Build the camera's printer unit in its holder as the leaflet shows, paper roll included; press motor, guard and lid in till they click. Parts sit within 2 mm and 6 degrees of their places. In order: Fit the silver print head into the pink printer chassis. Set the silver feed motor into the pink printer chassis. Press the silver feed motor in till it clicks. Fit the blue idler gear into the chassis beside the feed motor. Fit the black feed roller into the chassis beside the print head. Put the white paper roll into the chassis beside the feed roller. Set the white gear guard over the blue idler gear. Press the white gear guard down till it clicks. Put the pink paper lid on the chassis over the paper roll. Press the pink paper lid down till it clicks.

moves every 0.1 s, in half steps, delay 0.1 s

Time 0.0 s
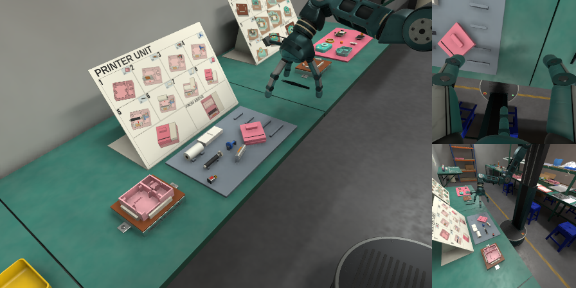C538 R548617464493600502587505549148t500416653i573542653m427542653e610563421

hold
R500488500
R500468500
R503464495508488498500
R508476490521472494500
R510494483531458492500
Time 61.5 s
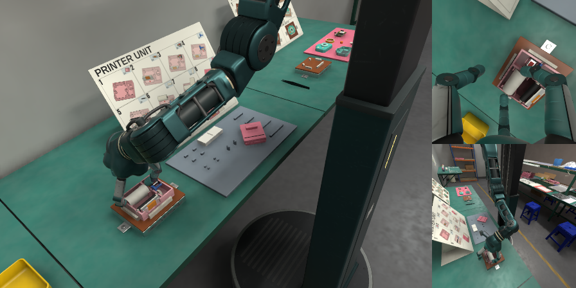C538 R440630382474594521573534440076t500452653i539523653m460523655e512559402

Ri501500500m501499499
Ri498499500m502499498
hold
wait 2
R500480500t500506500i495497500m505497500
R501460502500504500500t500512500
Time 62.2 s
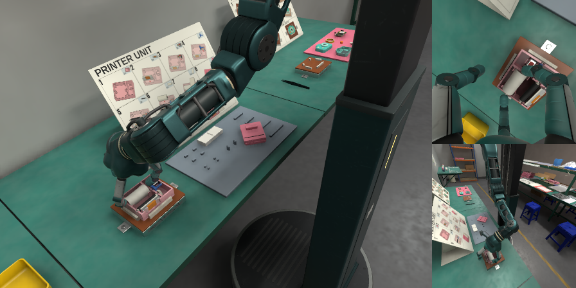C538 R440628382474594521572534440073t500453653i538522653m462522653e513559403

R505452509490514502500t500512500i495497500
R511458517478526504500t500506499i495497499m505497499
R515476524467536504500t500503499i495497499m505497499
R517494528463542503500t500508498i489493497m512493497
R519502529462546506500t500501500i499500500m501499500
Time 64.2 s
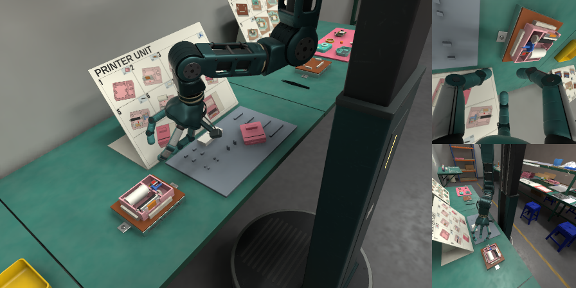C538 R459623407440579487430440460052t500466652i530517652m470517652e542572434

R520504525474558499500
R520504525474558499500
R517504524473558497500
R518504525475558496500
R518504525475556496500
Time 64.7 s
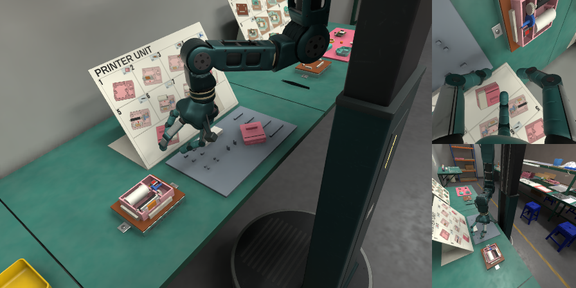C538 R464624414438578502423439517052t500466652i530517652m470517652e549572436

R518504525475556494500
R517504524474556493500
R517504524474556493500
R518504525472556493500
R518502525471556491500
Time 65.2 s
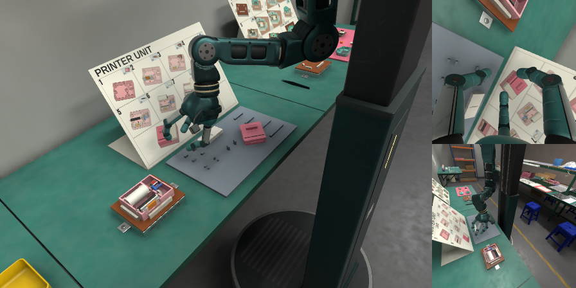C538 R469626421447584513443454568052t500466652i530517652m470517652e554571436

R519504527471556491500
R519504527471554489500
R519504527471554489500
R519504527470552488500
R517504528468552488500
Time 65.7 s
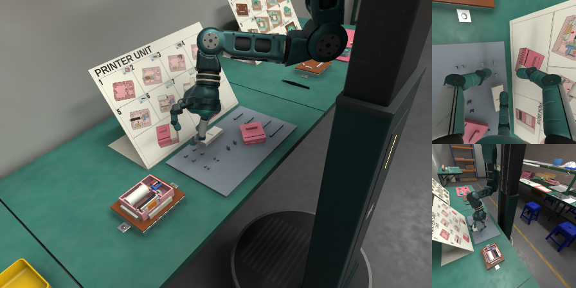C538 R475627428464592511483482597052t500466652i530517652m470517652e559571434

R517504530465550487500
R519504529465550487500
R519504529464550488500
R520504531462548488500
R520506531461546487500
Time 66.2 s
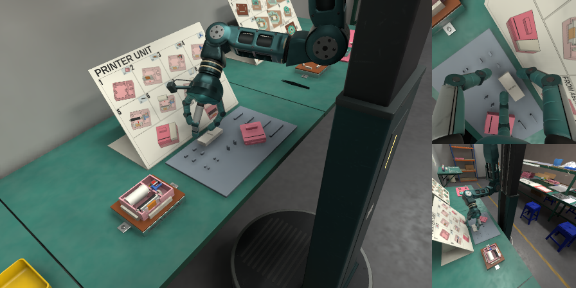C538 R480628436476597492529516594052t500466652i530517652m470517652e558571428

R517508530464542488500
R516512526466538489500
R511516519478528491500
R508518510487516494500
R503512503
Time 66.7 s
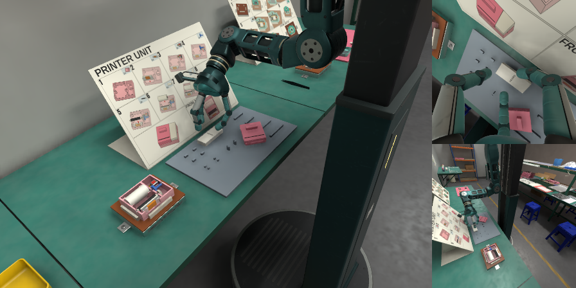C538 R484631441479594473557534574052t500466652i530517652m470517652e554571426

hold
hold
R500512500
R503524501
R501528502
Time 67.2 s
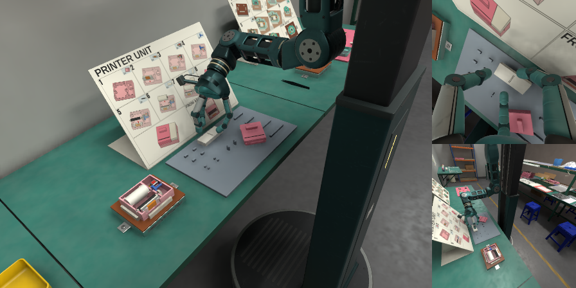C538 R484634441479594473558534574052t500466652i530517652m470517652e554571426

R500528500
R500524500
R500518500
hold
R500502500
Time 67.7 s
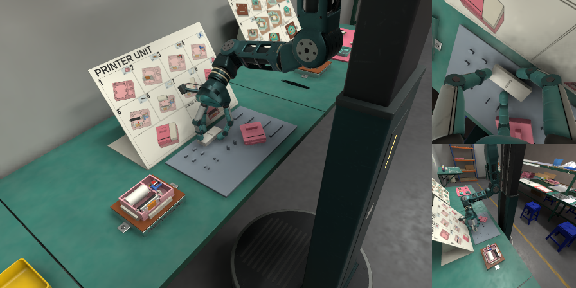C538 R484640441479594473558534574052t500466652i530517652m470517652e553571427

hold
hold
Ri492495500m508496500
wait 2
Ri497498500m503498500
Ri497498500m503498500
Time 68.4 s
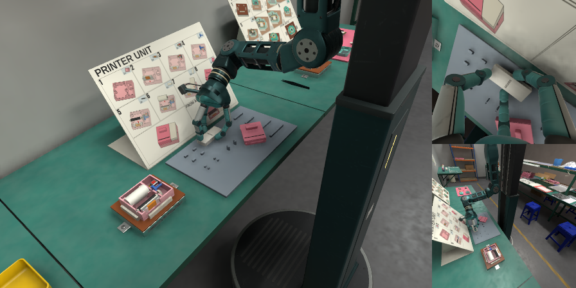C538 R484640441479594473558534574042t500466652i523513653m477513653e553571427

Ri496498500m504498500
Ri494497500m505497500
Ri494496500m506496499
Ri493496499m507496498
Ri493496497m507496497
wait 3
R500486500
R500466500
R497440499504496500500
R493426498510490503500
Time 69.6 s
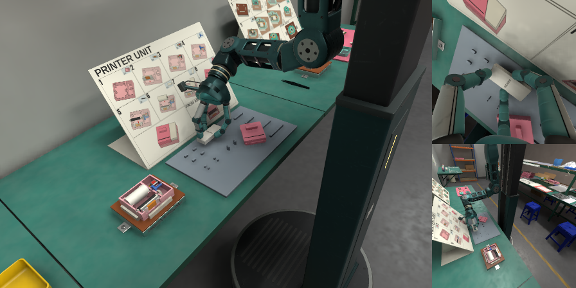C538 R484635441479594473557534575041t500466652i522513653m477513653e554571426

R488440496522474509500
R482464496534460511500
R477484496541454513500
R476494494542452515500
R478500491540450515500
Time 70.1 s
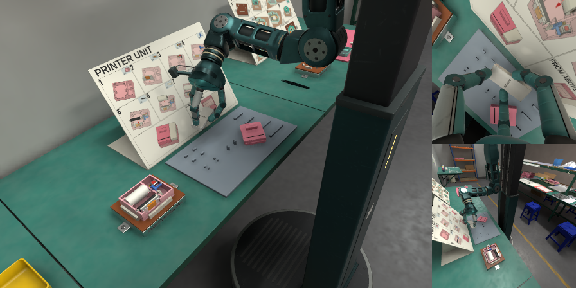C538 R480624441476597493529514595041t500466652i522513653m477513653e556571429

R477500489537450514500
R476500487535450513500
R474500488535448513500
R474500486535446513500
R475500484532446512500
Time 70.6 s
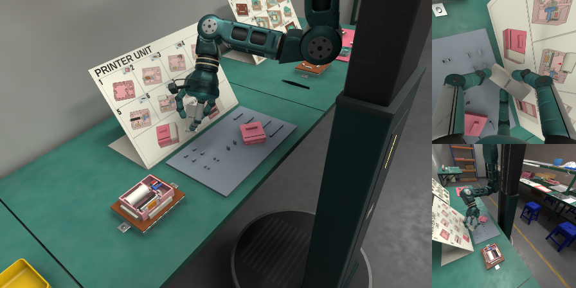C538 R473624438462592512481480596041t500466652i522513653m477513653e555571432

R476502481529446511500
R477502479529446511500
R477500477529446511500
R477500477527444509500
R478500474526444507500
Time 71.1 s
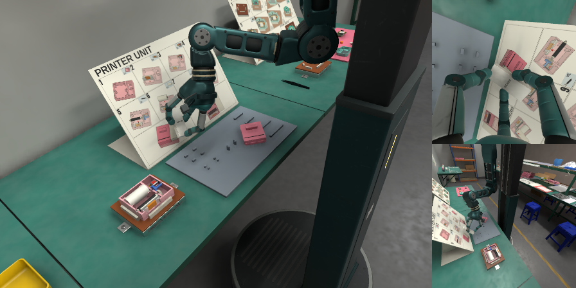C538 R466624433446583513442452566041t500466652i522513653m477513653e552572435

R479500472526444507500
R481500471528442507500
R481500471527442505500
R482500468525442504500
R484500468525442504500
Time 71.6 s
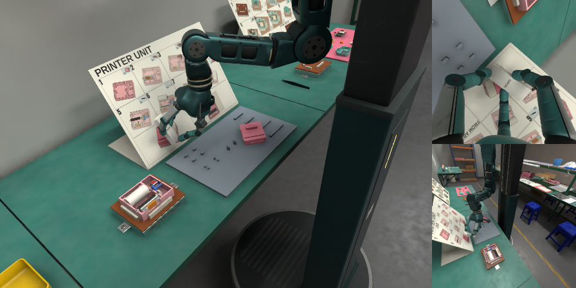C538 R460624425437578501423437513041t500466652i522513653m477513653e548572435

R484500468527442503500
R486500467526442501500
R488500466526444501500
R489500466528444500500
R489498466527442499500
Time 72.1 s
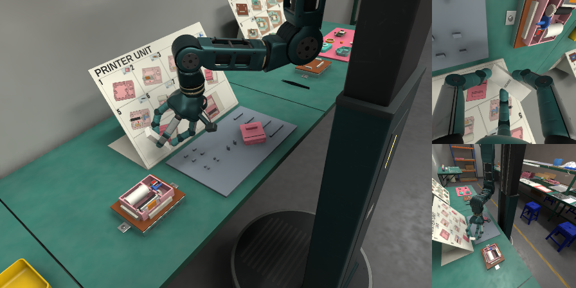C538 R456624415439578486433440457041t500466652i522513653m477513653e542572434

R491498465526442497500
R494500466528444496500
R494500466531444497500
R495498468531444497500
R495498468530446495500
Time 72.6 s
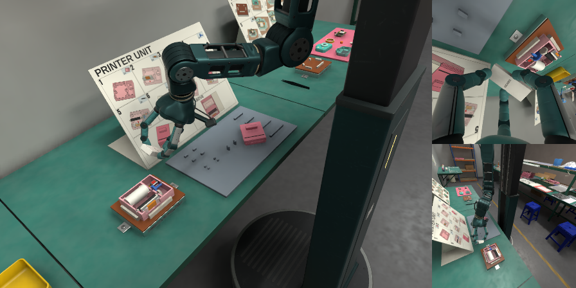C538 R454624406452585478467459415041t500466652i522513653m477513653e536571430

R495498468532446495500
R497498469532446495500
R497500469534446494500
R498500471536448493500
R498498471537450495500
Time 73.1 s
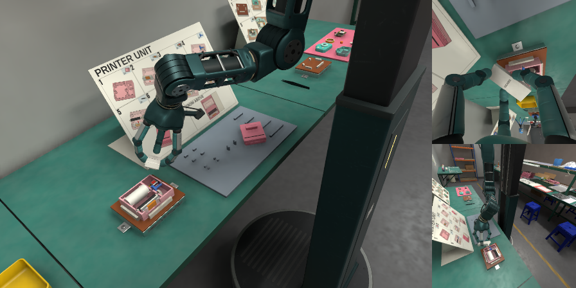C538 R454624397467593485514489402041t500466652i522513653m477513653e530570424

R498498471537450495500
R499500473537452495500
R499500475535458496500
R499500481527470499500
R499500485521476499500
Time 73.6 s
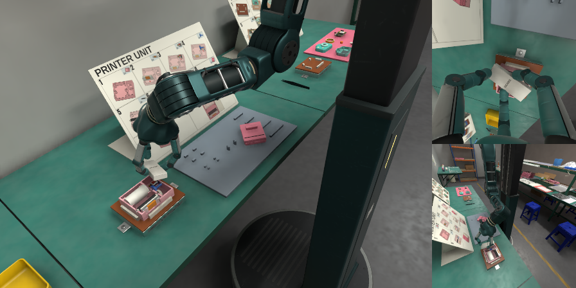C538 R453624391474596505553519418041t500466652i522513653m477513653e526568418

R499504485525472497500
R499508481528466496500
R500514483523472498500
R501516491515484499500
R499510496506494500500
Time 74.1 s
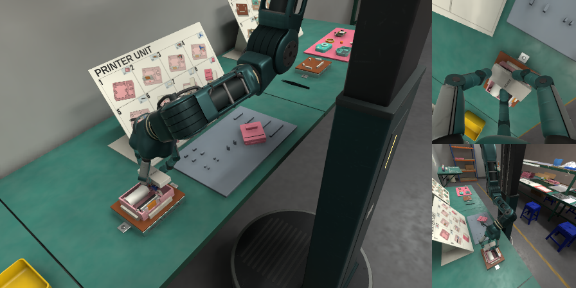C538 R453626387473594520572533439041t500466652i522513653m477513653e525567413

hold
hold
hold
hold
R500502500502502499500
R500506500
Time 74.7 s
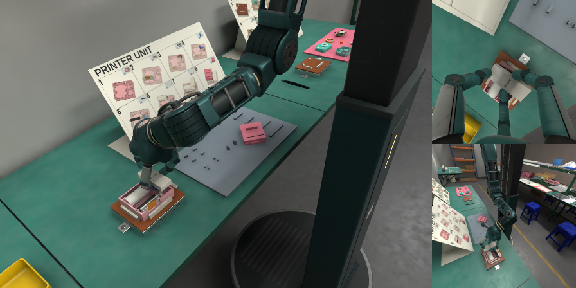C538 R453627387473594521573534441041t500466652i522513653m477513653e525567413

R500508500
R500510500
R500510500
R500508500
R499506498
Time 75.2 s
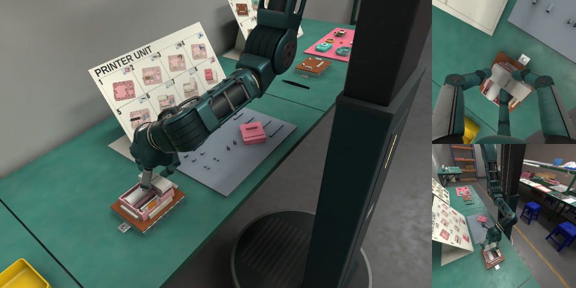C538 R453629387473594522573534440041t500466652i522513653m477513653e524566412

hold
R500502500
hold
hold
Ri504503500m494504500
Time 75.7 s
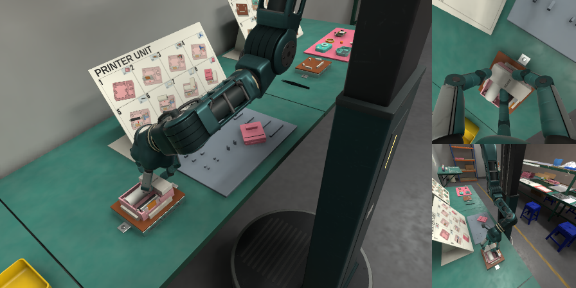C538 R453630387473594522573534440041t500466652i522513653m477513653e524566412

Ri507504500m490505500
Ri510506500m491505499
Ri505503500m494503500
Ri500500499m500500499
Ri497498499m502499500
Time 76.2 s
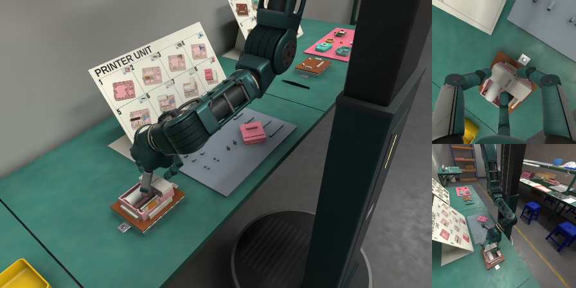C538 R453630387473594522573534440051t500466653i528516653m470517653e524566412

Rm503498500
Ri498499500
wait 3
R500486500t500501500i498499500m502499500
R500474500t500505499i494496498m507496498
R504476505t500502500i500500499m502499500
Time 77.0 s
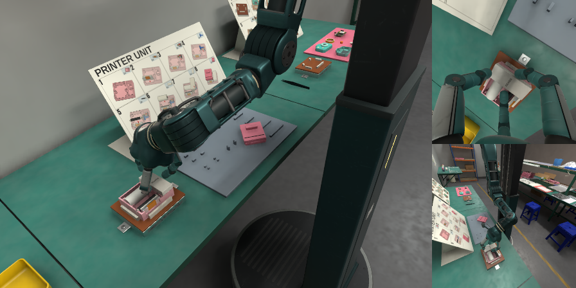C538 R453627387473594521573534440046t500467652i525515652m473515652e524567412

R507484514t500503499i497498499m504498499
R512492526t500501501i503502501m498501501
R514500533t500501500
R512508526
R506512511
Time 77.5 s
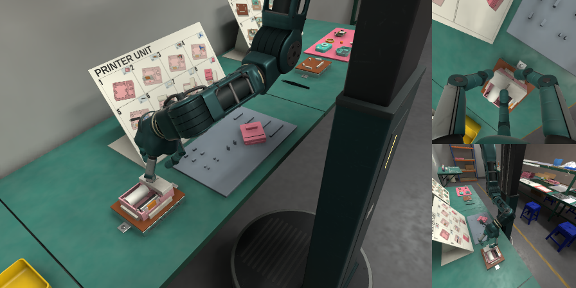C538 R456626393473594521573534440044t500470652i526515652m474515653e529569418

R501514502
R499512498
R500512500
R501516502502500499500m497502501
R501518504
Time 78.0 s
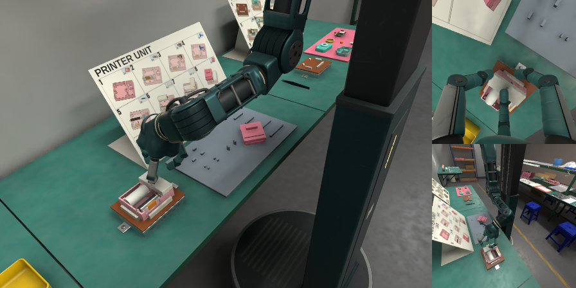C538 R456628392472594521572535440041t500470652i526515652m477513650e528569417

R501520504m494503503
R502520506m492504504
Rm491505505
Rm489506505
Rm488507506
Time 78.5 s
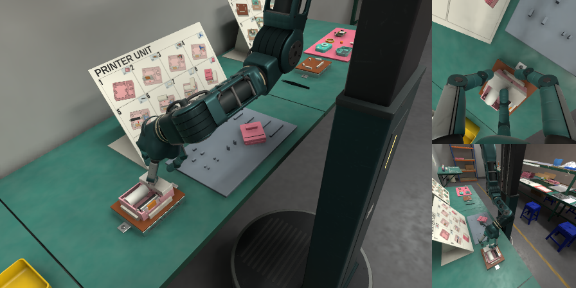C538 R455628392472594520572535440040t500470652i526515652m479512649e528569417

R503514508t500497500i503502500m484509506
R503498508t500491500i508504500m477513505
R505478509t500486500i512507500m470517504
R513456512496506501500t500483500i515509500m464521500
R525444523486516507500t500482500i516509500m475514497
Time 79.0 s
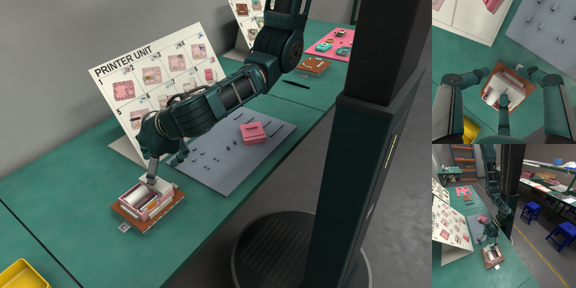C538 R457623394473594520571534439078t500456652i537521653m452528654e530569420

R548464544473528512500t500482500i517510500m491505498
R570490564463538516500i512507500m502499500
R580504573459544517500m505497501
R581508575458544518500
R581512575459544517500m502499500
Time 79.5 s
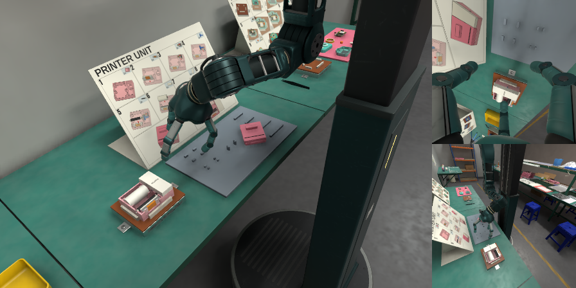C538 R474619409462593500542517411108t500439652i553531653m445532653e550572440

R583512574461544514500
R584512572464544513500
R584514572468546512500
R582516572471546508500
R579516571472544506500
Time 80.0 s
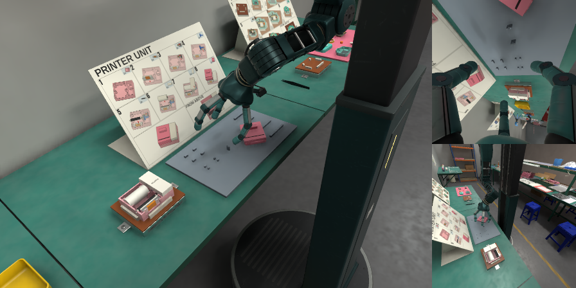C538 R497623429448585490500488401107t500438652i553531653m446531652e573562463

R576518568476544505500
R570520562479542501500
R550522543485530501500
R530524523492516501500
R512516509497506499500
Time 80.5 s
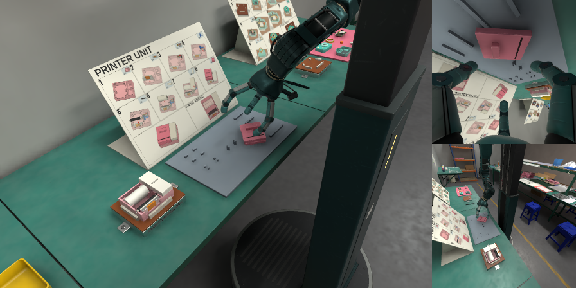C538 R512628442443582493471472409107t500438652i553531653m446531652e586552471

hold
R499500498500500500500
R500500500
hold
hold
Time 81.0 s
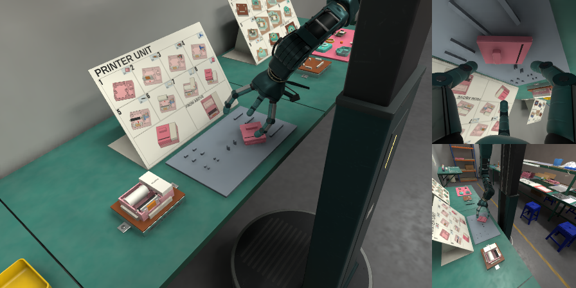C538 R512629443443582493470471409107t500438652i553531653m446531652e586552471

R499508498500502496500
R496518500500502489500
R496526500500502489500
R497530499502502493500
R500528500
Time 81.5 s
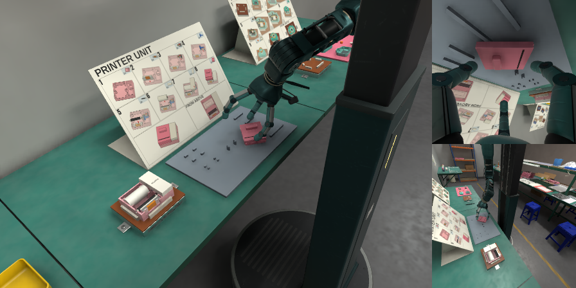C538 R512634442448585494467474409107t500438652i553531653m446531652e589555459

R499520503
R499510503
hold
hold
hold
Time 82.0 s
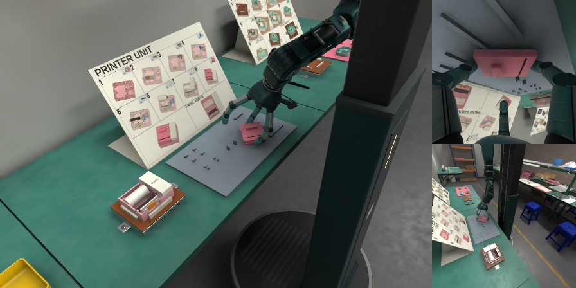C538 R512637443449586494467474409107t500438652i553531653m446531652e589556458

hold
Rt500508500i493496500
hold
hold
Rt500504500i496498500
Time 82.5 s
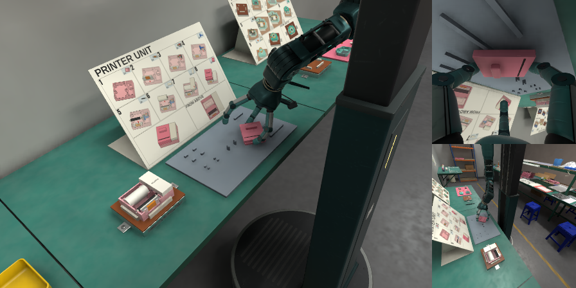C538 R512637443449586494467474409100t500444652i550529653m446531652e589556458

Rt500507499i493496499
Rt500511499i491495499
Rt500512499i489494499
Rt500513499i487492499
Ri485491499
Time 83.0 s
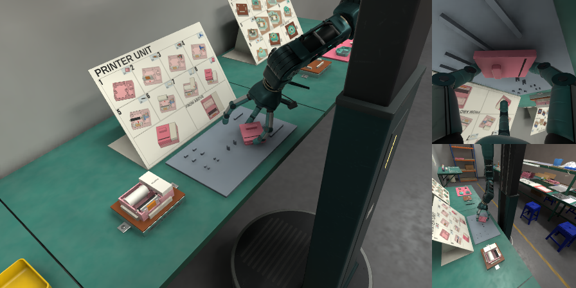C538 R512637443449586494467474409098t500447652i550529652m446531652e589556458

hold
hold
R500486500
R497472497
R482470481499494509500
R465476462499488520500
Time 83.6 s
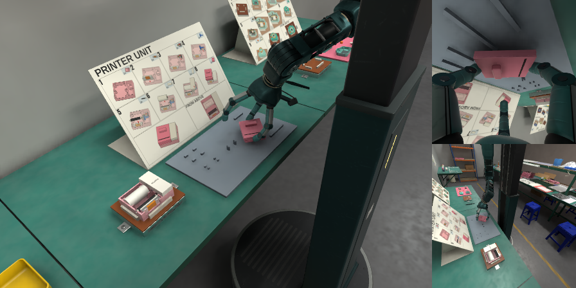C538 R510632441447584493469473409098t500447652i549529652m446531652e587555462

R449480448499482526500
R437482440496480529500
R433484433494478530500
R431484427494478530500
R429482424494476525500
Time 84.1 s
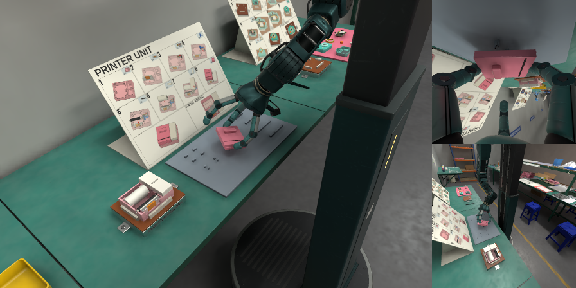C538 R493627424429567479494465407098t500447652i549529652m446531652e571560470

R427482424494476519500
R424484428496476512500
R424486428498476507500
R424486426501476502500
R424488426505476496500
